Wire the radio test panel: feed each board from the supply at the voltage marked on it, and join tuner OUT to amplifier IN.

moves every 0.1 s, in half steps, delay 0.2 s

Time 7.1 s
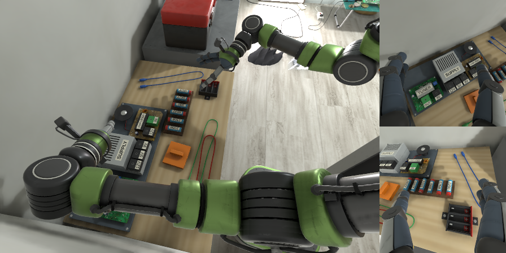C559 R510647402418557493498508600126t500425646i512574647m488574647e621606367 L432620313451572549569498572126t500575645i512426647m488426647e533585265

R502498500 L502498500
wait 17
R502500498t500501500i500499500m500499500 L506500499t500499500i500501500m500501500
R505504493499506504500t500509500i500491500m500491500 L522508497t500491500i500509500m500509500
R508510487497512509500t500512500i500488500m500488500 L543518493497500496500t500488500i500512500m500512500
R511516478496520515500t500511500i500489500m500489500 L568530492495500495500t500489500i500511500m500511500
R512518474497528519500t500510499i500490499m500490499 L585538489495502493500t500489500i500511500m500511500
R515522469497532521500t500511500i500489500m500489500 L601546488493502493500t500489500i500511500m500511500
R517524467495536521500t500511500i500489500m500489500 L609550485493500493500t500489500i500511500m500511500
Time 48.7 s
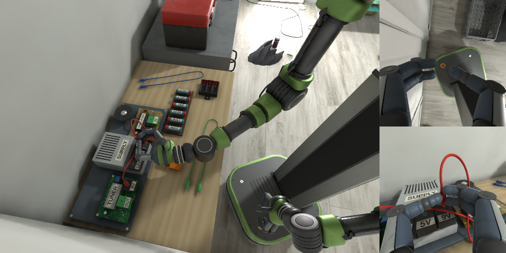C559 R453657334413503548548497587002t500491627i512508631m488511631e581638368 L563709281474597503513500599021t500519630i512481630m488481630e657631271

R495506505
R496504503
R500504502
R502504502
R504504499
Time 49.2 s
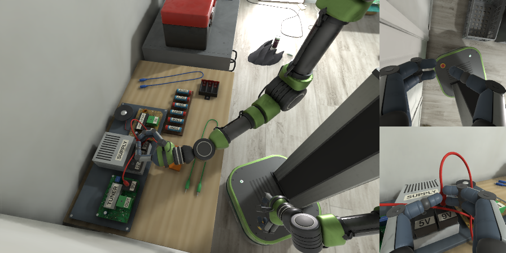C559 R452659334412501548548498588002t500491627i512509631m488511631e580638368 L563709281474597503513500599021t500519630i512481630m488481630e657631271

R504504499t500514491i500487491m500485491
Rt500516489i500485490m500483490
Rt500518487i500484489m500482488
Rt500518486i500483488m500481487
hold
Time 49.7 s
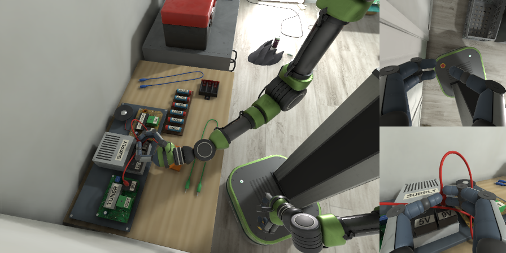C559 R452660334412501548548498588002t500491627i512509631m488511631e580638368 L563709281474597503513500599021t500519630i512481630m488481630e657631271

hold
Rt500519485i500482487m500480487
R502508502t500520484m500480486
R502514502
R502520502
R502522502
R502524502
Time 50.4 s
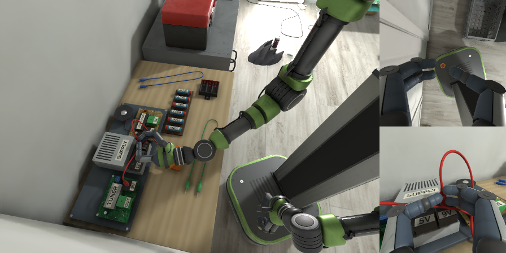C559 R452660334412501548548498588002t500491627i512509631m488511631e580638368 L563709281474597503513500599021t500519630i512481630m488481630e657631271

R502526502
R502522502
R502524502
hold
R502526502
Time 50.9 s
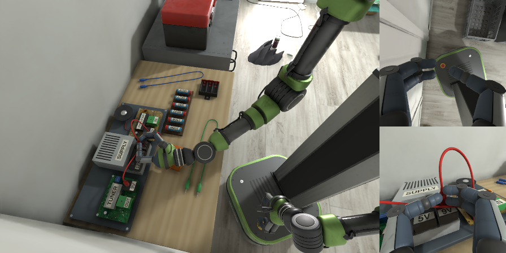C559 R452661334412500548548498588002t500491627i512509631m488511631e579638367 L564709281474597503513500599021t500519630i512481630m488481630e657631271

hold
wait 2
R502512502
R502500502
R502498502
hold
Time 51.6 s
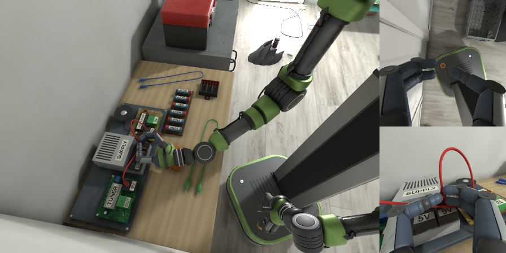C559 R452661334412500548548498588002t500491627i512509631m488511631e579638367 L564709281474597503513500599021t500519630i512481630m488481630e657631271

hold
hold
R502496502t500518486i500483488m500480487
R502494502t500515489i500485490m500483489
Rt500514491i500487491m500484491
Rt500516488i500485489m500483489
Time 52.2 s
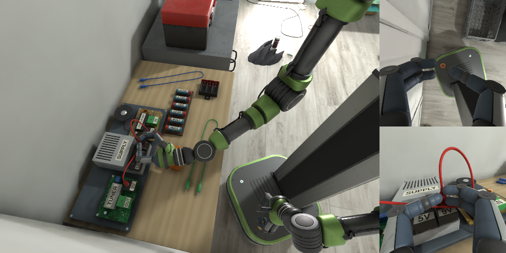C559 R452661334412501548548498588002t500491627i512509631m488511632e580638368 L563709281474597503513500599021t500519630i512481630m488481630e657631271

Rt500518486i500483488m500481487
Rt500520484i500481487m500479486
hold
Ri500482486
Rt500516488i500485489m500483489
R502498502t500505496i500496495m500494495
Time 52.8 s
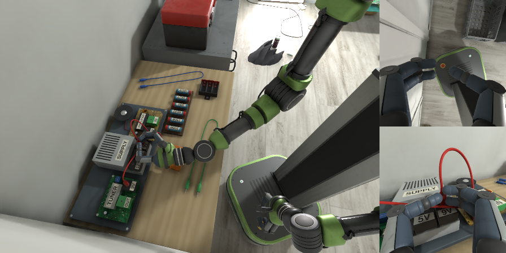C559 R452661334412501548548498588002t500491627i512508631m488511632e580638368 L563709281474597503513500599021t500519630i512481630m488481630e657631271

Rt500493502i500507499m500505499
Rt500490503i500510499m500508499
Rt500488503i500511500m500509499
Rt500492502i500507500m500506500
Rt500497500i500503500m500502500
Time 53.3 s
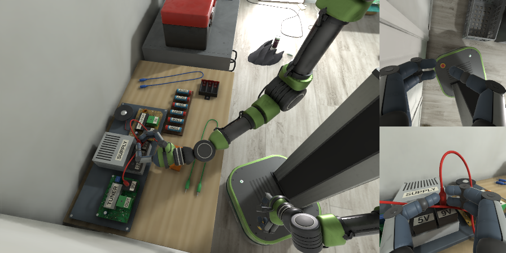C559 R452661334412501548548498588013t500484629i512514630m488515630e580638368 L563709281474597503513500599021t500519630i512481630m488481630e657631271

Rt500501500
Rt500501500
R506500499
R517500493
R530498483
R542492469
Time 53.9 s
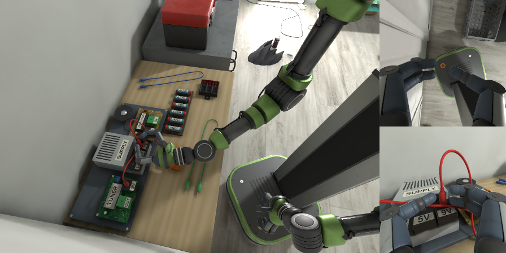C559 R453661334412501548548498588022t500480629i512519630m488519630e580638368 L563709281474597503513500599021t500519630i512481630m488481630e657631271

R551486454m500499500
R560476432500502500500
R561470426496504501500
R544470445484512499500
R524474472471520498500
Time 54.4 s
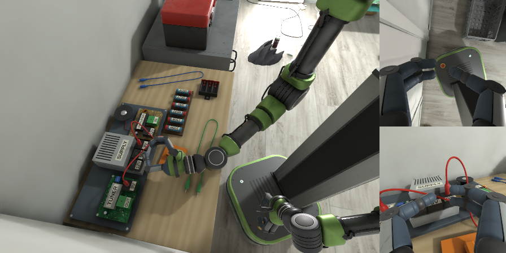C559 R462658325412501548548498588021t500480629i512519630m488518630e583638369 L563709281474597503513500599021t500519630i512481630m488481630e657631271

R510474496464526500500
R502474512462528500500
R498470525462528502500
R497468531464528502500
R496468539464530502500
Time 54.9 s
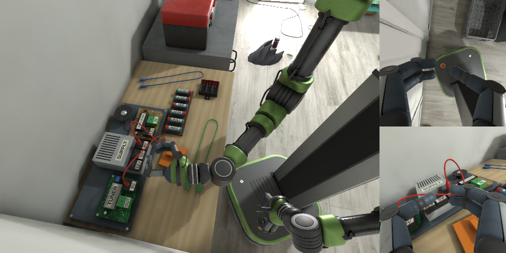C559 R466652321422516561563519575021t500480629i512519630m488518630e579638364 L563709281474597503513500599021t500519630i512481630m488481630e657631271

R495468543466530501500
R492468550466532503500
R490470552466532503500
R489472556466532503500
R491474560466532503500
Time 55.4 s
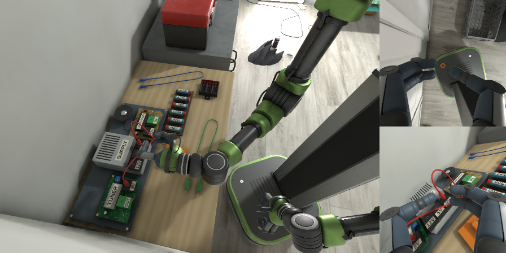C559 R465647330436531570576535554021t500480629i512519630m488518630e576637361 L563709281474597503513500599021t500519630i512481630m488481630e657631271

R489476562466532505500
R490478564466534505500
R488484567468534505500
R486486569468534505500
R485492571468534505500
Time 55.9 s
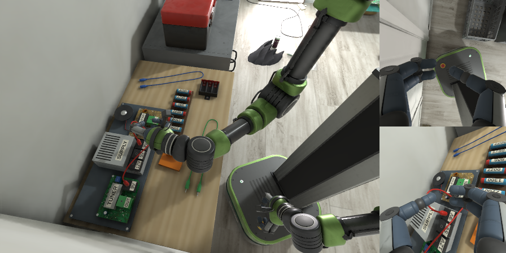C559 R463642343453548574585548523021t500480629i512519630m488518630e572636360 L563709281474597503513500599021t500519630i512481630m488481630e657631271

R485496571469534507500
R485498573469534507500
R483504575469532507500
R483510575467532507500
R481514576467532507500
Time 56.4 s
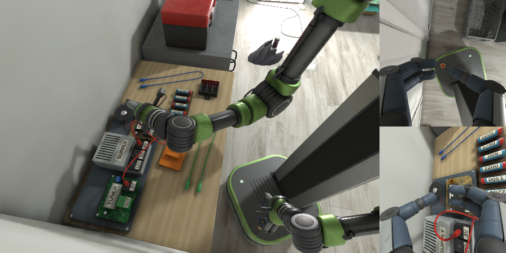C559 R460642359469564570584553489021t500480629i512519630m488518630e565635359 L563709281474597503513500599021t500519630i512481630m488481630e657631271

R481518576467532507500
R479522576469532507500
R481524576469532507500
R482528578467532507500
R482530578467532509500
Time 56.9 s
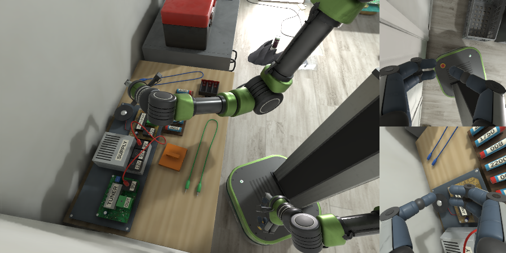C559 R455647377482581556573549453021t500480629i512519630m488518630e557633362 L563709281474597503513500599021t500519630i512481630m488481630e657631271

R482532578467532509500
R481532576467532509500
R481532576467532511500
R483536573467532511500
R483536571467530511500
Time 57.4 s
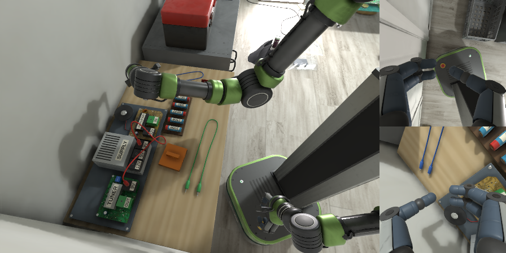C559 R451654391488591540557539428021t500480629i512519630m488518630e551631367 L563709281474597503513500599021t500519630i512481630m488481630e657631271

R484538569467530511500
R486538565467530511500
R489538560467532511500
R490540554467530511500
R491542546467530511500
